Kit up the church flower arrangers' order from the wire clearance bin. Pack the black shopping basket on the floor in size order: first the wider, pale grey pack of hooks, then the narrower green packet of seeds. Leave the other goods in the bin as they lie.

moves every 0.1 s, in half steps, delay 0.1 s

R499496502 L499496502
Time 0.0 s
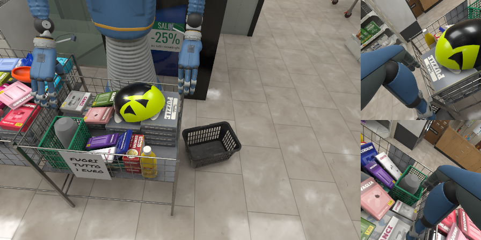C550 R355697449500600500494500400153t526483696i537667699m507668700r478668694e336542545 L514695482500600500506500600154t526517696i537333699m507332700r478331694e525527557

Rt500498500i500503499m500501500
Rt500489496i500512494m500507496r500503498
Rt499479489i500523486m500516489r500513492
Rt503472481i500528478m500532479r500519487
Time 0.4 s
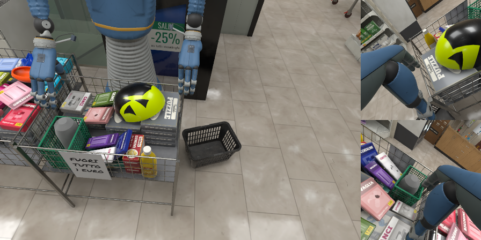C550 R354697449500600500494500400153t526472692i537678694m507675695r478673691e337542545 L514695482500600500506500600154t526517696i537333699m507332700r478331694e525528557

R497498505t502476481i500522479m500522483r500533477
Rt499488487i500512488m500509489r500522482
Rt498496494i500505494m500505493r500510489
Rt498499497r500501496
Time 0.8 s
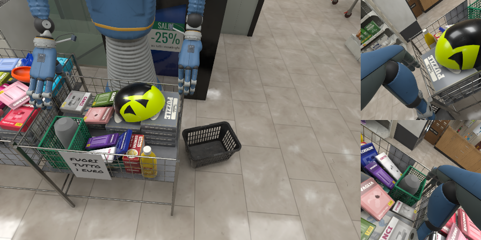C550 R355697449500600500494500400153t527449673i537699674m507696677r478701669e337542545 L514695482500600500506500600154t526517696i537333699m507332700r478331694e525527557

Rt500500499i500499501m500502499r500498501
R497500511t500506506i500489511m500489510r500490510
R500504523504502499500t500512511i500488512m500487512r500488512
R506512546508506498500t500512510i500486512m500488511r500488511
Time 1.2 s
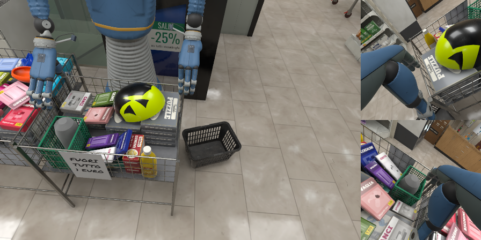C550 R355698450500600501494501400153t526454678i537691682m507691683r478693677e337541546 L514695482500600500506500600154t526517696i537333699m507332700r478331694e525527557

R509520568510508499500t500511507i500486510m500488509r500487510
R511522576512508499500t500509506i500486510m500488509r500487509
R506520564510508499500i500487509m500488509r500487509
R502512541t500504502i500488507m500488507r500488507
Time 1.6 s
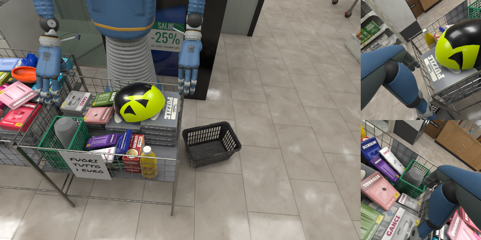C550 R357701461501600506489506401153t526468688i537676694m507677695r478677689e341539547 L514695482500600500506500600154t526517696i537333699m507332700r478331694e525527557

R497508521t500503501m500494503r500495503
Rt500509505m500495502r500495502
Rt500511507r500498501
Rt500510506m500501500
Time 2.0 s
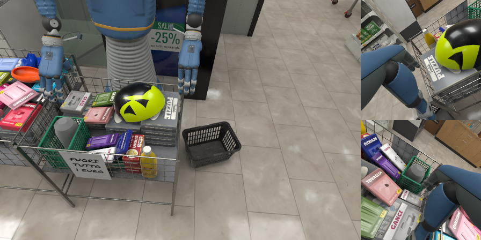C550 R357702463501600508488508401153t526476693i537667698m507669699r478669693e342539547 L514695482500600500506500600154t526517696i537333699m507332700r478331694e525528557

Rt500505501i500496501m500497501
Rt500502501i500501500m500499501
Rt500505501i500499500m500499500
Rt500501501i500503499m500501500
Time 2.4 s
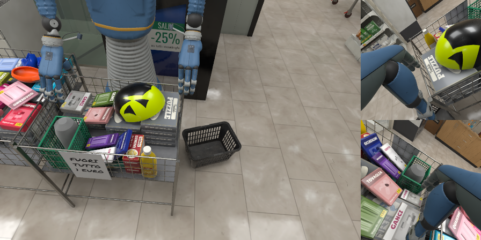C550 R357702464501600508488508401153t526481696i537666699m507667700r478669693e343539547 L514695482500600500506500600154t526517696i537333699m507332700r478331694e525527557

hold
hold
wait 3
R495496505
R494496508
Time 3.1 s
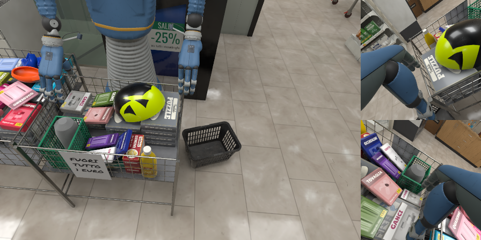C550 R357702464501600508488508401153t526482696i537667698m507668700r478669693e343539547 L514695482500600500506500600154t526517696i537333699m507332700r478331694e525528557

hold
hold
hold
R497506505
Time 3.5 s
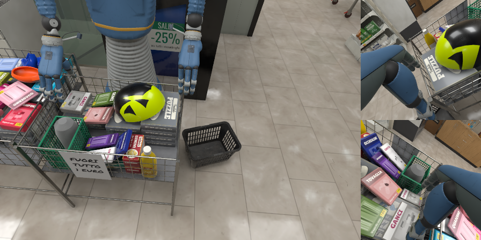C550 R357702464501600508488508401153t526482696i537667698m507668700r478669693e342539547 L514695482500600500506500600154t526517696i537333699m507332700r478331694e525528557

R500518506
R501542510
R502562514
R502578516
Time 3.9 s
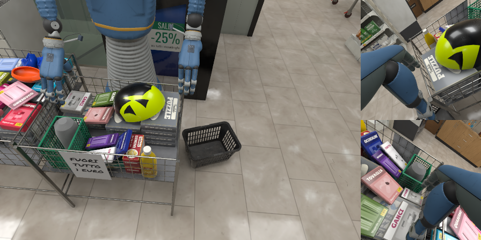C550 R357708465501600509488509401153t526482696i537667698m507668700r478669693e340543545 L514695482500600500506500600154t526517696i537333699m507332700r478331694e525528557

R502584516500500500500
R504586515e480590470
R505588517
R504584515
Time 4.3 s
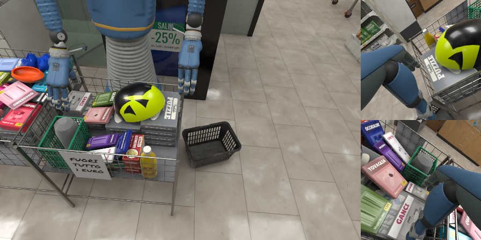C550 R358723467501600509488510401153t526482696i537667698m507668700r478669693e337556540 L514695482500600500506500600154t526517696i537333699m507332700r478331694e525527557

R502576514
R500560508
R500544506
R499528502
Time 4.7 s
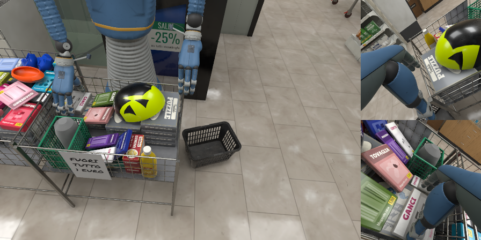C550 R358736469501600509488509401153t526482696i537667698m507668700r478669693e334568538 L514695482500600500506500600154t526517696i537333699m507332700r478331694e525527557

R499516502
Rt501502501
Rt501503501
R499508502t501504501
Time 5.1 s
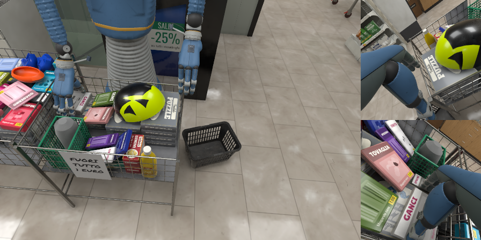C550 R358737468501599511488511401153t526479695i537667698m507668700r478669693e336569538 L514695482500600500506500600154t526517696i537333699m507332700r478331694e525528557

R497506497t502505502
R496506486
R496506478t502507503
R494504470t502509503
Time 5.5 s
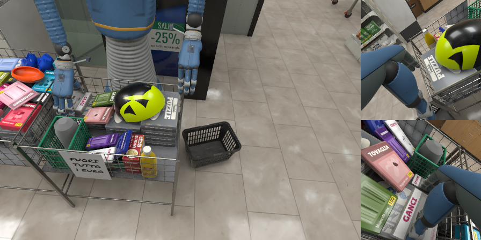C550 R358737467502599512488512401153t526476694i537667698m507668700r478669693e337570537 L514695482500600500506500600154t526517696i537333699m507332700r478331694e525528557

R493502467t502512504
R495502474t501513504
R497502480t501514504
Rt500514504
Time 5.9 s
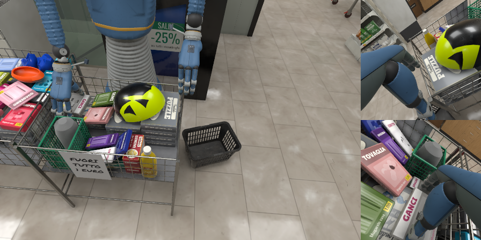C550 R358737462502599512489512401153t527478695i537667698m507668700r478669693e341571538 L514695482500600500506500600154t526517696i537333699m507332700r478331694e525528557

Rt501514504
R498498499t501514504
R498490501t501514504
R499476504490500501500t501515504
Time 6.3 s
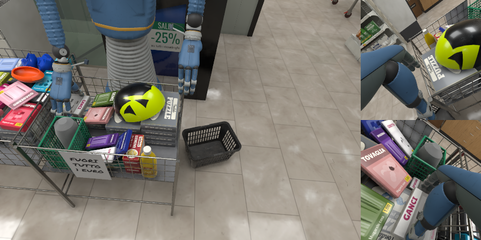C550 R358736461501599512488512401153t527482696i537667698m507668700r478669693e342571538 L514695482500600500506500600154t526517696i537333699m507332700r478331694e525528557

R499466513488500501500
R502464532481500499500t500507502
R506468548477500498500t499498500
R509478549478500495500t499491498e407512501
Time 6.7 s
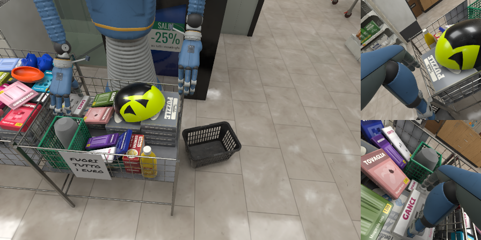C550 R358731464500600501488501401149t528493699i537667698m507668700r478669693e329566538 L514695482500600500506500600154t526517696i537333699m507332700r478331694e525527557

R508486537484500494500t499490497
R503496520
hold
R501498502t500499500
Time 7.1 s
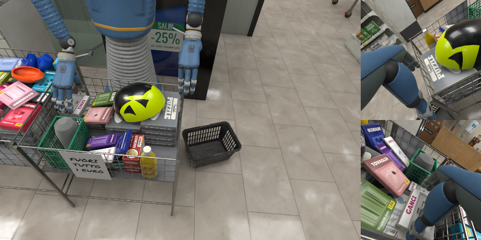C550 R360730468503600493488493401153t526483696i537667698m507668700r478669693e320568538 L514695482500600500506500600154t526517696i537333699m507332700r478331694e525528557

hold
hold
hold
hold
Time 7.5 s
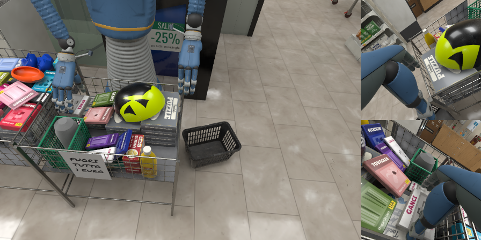C550 R360730468503600494488495401153t526483696i537667698m507668700r478669693e320568538 L514695482500600500506500600154t526517696i537333699m507332700r478331694e525528557

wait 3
Rt500491496i500507496m500507496r500507496
R499496502
Rt500492496
Rt500499499
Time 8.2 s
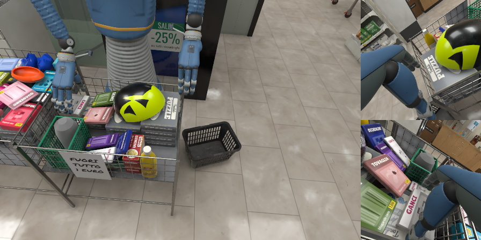C550 R360730468503600494488495401153t527475693i537673695m507674696r478675690e320568538 L514695482500600500506500600154t526517696i537333699m507332700r478331694e525528557

hold
Rt500501500
R498502501
R498510501
R499524498
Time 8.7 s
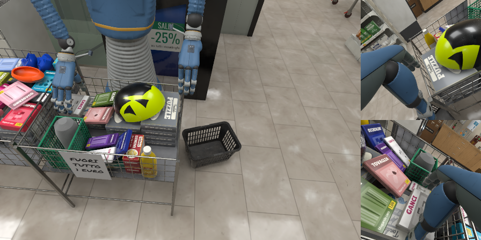C550 R360730468503600494488495401153t527476692i537674694m507675696r478676689e321568538 L514695482500600500506500600154t526517696i537333699m507332700r478331694e525528557

R499538498
R500544500
R498542501
R499532502
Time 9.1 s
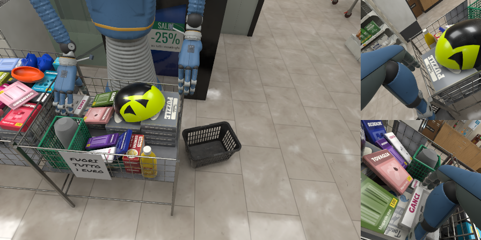C550 R360738468503600495488496401153t527475692i537674694m507675696r478676689e322575537 L514695482500600500506500600154t526517696i537333699m507332700r478331694e525528557

R498520501
R499510502
hold
hold
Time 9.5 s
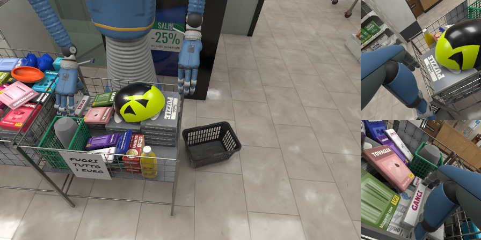C550 R360741468503600494488495401153t527475692i537674694m507675696r478676689e322578537 L514695482500600500506500600154t526517696i537333699m507332700r478331694e525528557

hold
Rt500505503i500495503m500495503r500496503
hold
Rt500505503i500495503m500495503r500495503
Rt500504502i500494503m500494502r500494502
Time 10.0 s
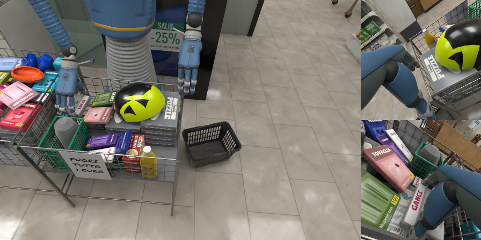C550 R360741468503600494488495401153t526478695i537671697m507670699r478672692e322578537 L514695482500600500506500600154t526517696i537333699m507332700r478331694e525528557

Rt500502500i500499500m500494501r500494501
Rm500495500r500495501
Rm500495500r500494500
Rm500495500r500495500
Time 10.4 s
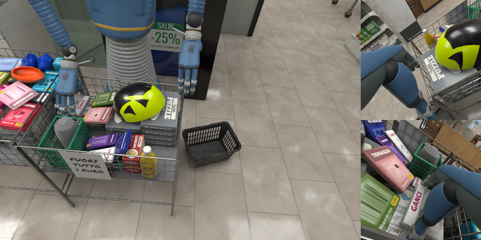C550 R360740467503600494488494401153t526475693i537670697m507664699r478664694e321578537 L514695482500600500506500600154t526517696i537333699m507332700r478331694e525528557

Rt500516506i500495502m500499500
Rt500525508i500490504m500497501
Rt500534509i500485504m500494501r500496501
Rt500533508i500483505m500491501r500494501
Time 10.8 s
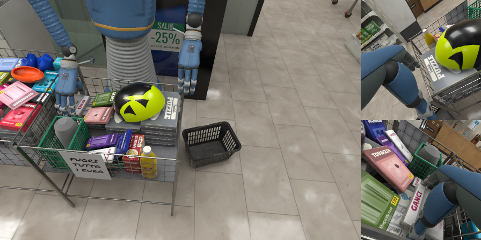C550 R360740468503600494488495401153t526479695i537670698m507665699r478665693e321578537 L514695482500600500506500600154t526517696i537333699m507332700r478331694e525528557

Rm500490501r500493502
Rt500530507
R499502502500502500500
hold
hold
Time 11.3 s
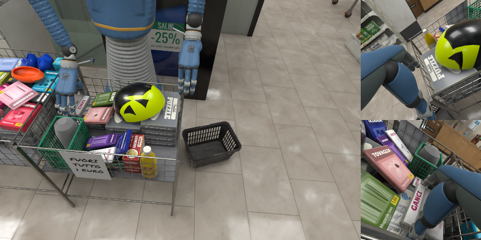C550 R360740468503600494488495401153t526479695i537670698m507665699r478664693e322578537 L514695482500600500506500600154t526517696i537333699m507332700r478331694e525528557

hold
R499498502
R499494502t499530507r500494501
R499484502
R501470504
R505446505
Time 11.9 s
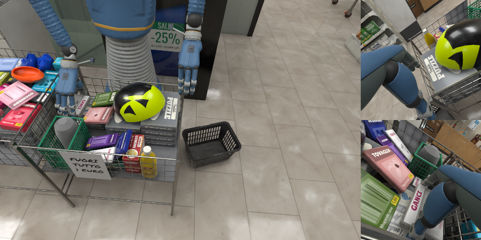C550 R360739468503600494488495401153t526479695i537670697m507665699r478664693e322576537 L514695482500600500506500600154t526517696i537333699m507332700r478331694e525528557

R512426505
R518408504e521426509
R521398503e526414514
R523392502e531412517
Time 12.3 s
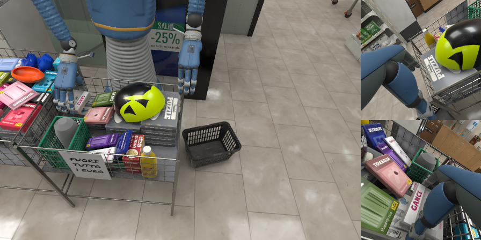C550 R363727468503600493487494401153t526480695i537670697m507665699r478664693e323564539 L514695482500600500506500600154t526517696i537333699m507332700r478331694e525527557

R525388500
R525388500t498528506i500482505
R525386500
R525390502
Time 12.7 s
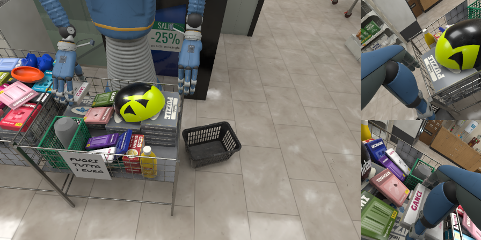C550 R367708468503600493487494401153t526480695i537669698m507665699r478664693e328546543 L514695482500600500506500600154t526517696i537333699m507332700r478331694e525528557

R523394500r501493502
R519410501
R513432501
R507460502
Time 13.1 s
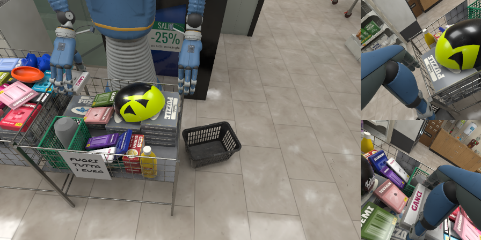C550 R371691468503600494487494401153t526480695i537668698m507664700r478664694e334532550 L514695482500600500506500600154t526517696i537333699m507332700r478331694e525527557

R502480501r500495501
hold
hold
hold
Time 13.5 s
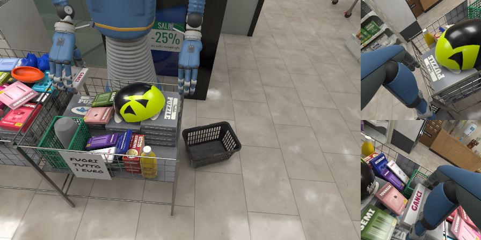C550 R372688467503600494487495401153t526480695i537668698m507664700r478664694e336530551 L514695482500600500506500600154t526517696i537333699m507332700r478331694e525528557

R503484505498498499500 L490486503501496504500t500496501i500504501m500504500r500504500
R510470508493498498500 L480476501504492507500t500489502i500512501m500512500r500512500
R523442510488498493500e469486508 L460458498508484516500i500512501m500512500r500512500
R535420514485498489500 L445442496512478522500t500486500i500511500m500512500r500512500
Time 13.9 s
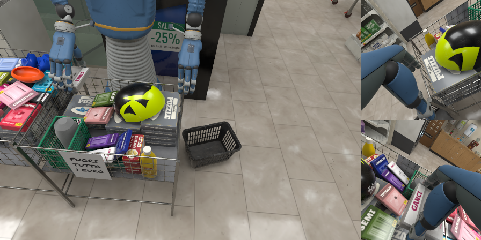C550 R374685468504600492488493401153t526480695i537668698m507664700r478664694e333528552 L512693482497600501503499600142t527510698i537342700m507340700r478340694e524525559

R545402515481496484500t499527507r500494501 L434430492515472527500t500490500i500511500m500512500r500512500
R552392515479496483500 L430426491516472529500t500490500i500511500m500512500r500512500
R558394518477496481500 L428426494516470531500t500489500i500511500m500512500r500512500
R564394516474494480500 L428428494516470531500t500489500i500511500m500512500r500512500
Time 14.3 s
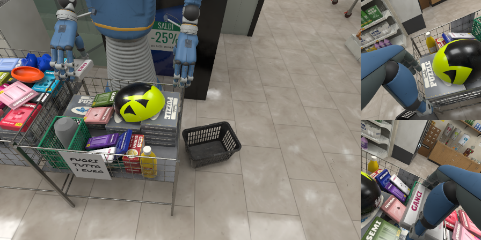C550 R382669469512597479489481403153t526478695i537668698m507664700r478663694e324521557 L500682481480598509488489599115t527496698i537356700m507355700r478355694e523518563

R573402518472492478500 L426428494517470533500t500490500i500511500m500512500r500512500
R577408517471492475500t499528507i500485505 L426430492517470533500t500491500i500511500m500512500r500512500
R577422519471492475500e462534483 L424432493517472533500t500491500i500511500m500512500r500512500
R573434518471494475500e475542476 L424434493516472531500t500491500i500505500m500505500r500505500
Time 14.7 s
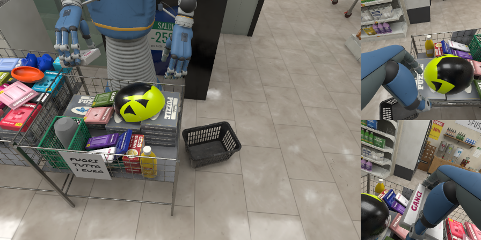C550 R396651471525589463489465407153t526478695i537669698m507664700r478664694e318521558 L487670480459590513473475593087t527484698i537370700m507371700r478370694e522513567

R557452514477494481500 L422436494516472531500t500491500i500505500m500505500r500505500
R540468510484496486500 L421440492518470530500t500499500m500502500
R520482507494496491500 L419442492518470530500t500491499i500509499m500506499
L417446491519472532500t500500499i500501500m500501500
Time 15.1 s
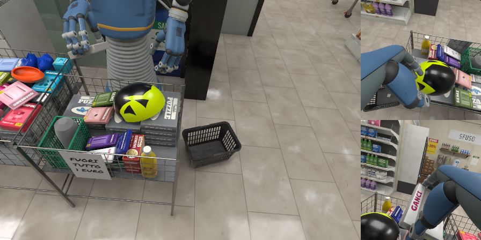C550 R406643473535581452487453412153t526479695i537669698m507664700r478664694e317525555 L472659478441580513462459583073t527476698i537377700m507377700r478377694e518510569

R499496502 L417448491519472532500t500491499i500505500m500503500
L416448489519472532500t500501500i500497500m500498500
L416452489520472530500m500499500
L413454490520472530500
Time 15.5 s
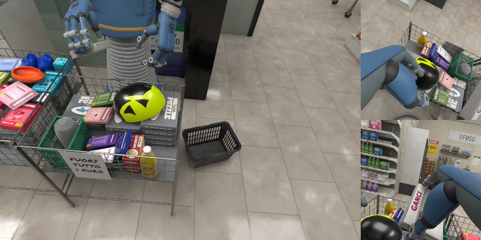C550 R407643473536580452487454412153t526479695i537669698m507664700r478664694e316525555 L457649476425566509458442570065t527470697i537380700m507379699r478377694e515509568

L413456490520472530500
L413458490519472532500
L415460489518472530500
L419462490518474528500
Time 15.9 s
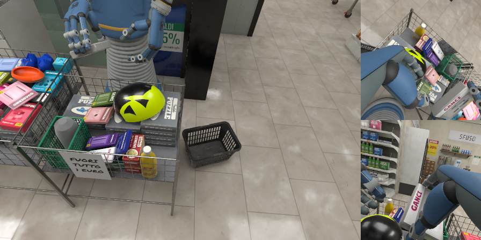C550 R407643473536580452487454412153t526479695i537669698m507664700r478664694e316525555 L441641473413550503459427555068t527472698i537378699m507378699r478377694e512509567

L434470494514480523500
L454476498510486516500
L477486500504492509500
hold
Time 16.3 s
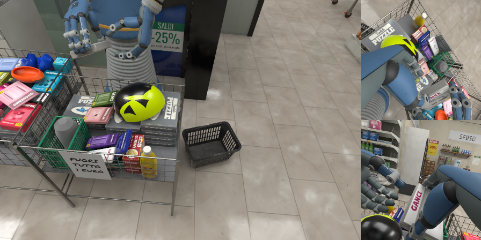C550 R407643473536580452487454412153t526479695i537669698m507664700r478664694e316525555 L430636471408539496463417543068t527472698i537378699m507378699r478377694e510509566

L499496502
hold
R499496502
hold
